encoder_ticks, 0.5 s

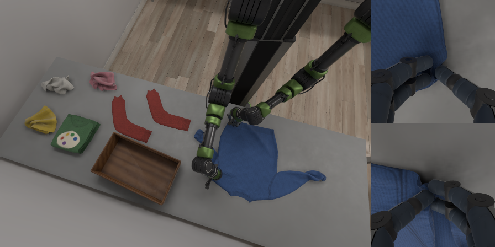R joints 13 19 67 40 -83 92, 585 -267 811, 0 0 -100, -33 -95 0, 0, tips 0 -7 144, 12 3 147, -12 2 145. L joints -53 -2 91 40 -85 94, 253 -122 798, 0 -1 -100, -72 -69 0, 3, tips 0 11 146, 12 -9 147, -12 -9 146. Torso joints 699. Base. Camera 653 -410 1835, -34 -1 -94, -4 100 1
2198,2260,2813,2504,1103,3094,0,0,-7,144,12,3,147,-12,2,145,1447,2026,3084,2503,1084,3121,3,0,11,146,12,-9,147,-12,-9,146,699,0,0,2048

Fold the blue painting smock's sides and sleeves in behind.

2198,2260,2813,2504,1102,3094,0,0,17,130,12,-18,135,-12,-15,136,1454,2024,3084,2502,1081,3116,0,0,2,146,12,0,147,-12,-2,147,699,0,0,2048
